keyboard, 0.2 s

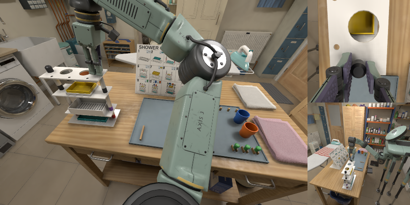R -209 206 412, -15 99 1, 11 0 99, 20. Base. Head 8 42. Camera 492, 0 68 74, 100 0 0

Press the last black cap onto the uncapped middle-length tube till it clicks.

> r3 x9
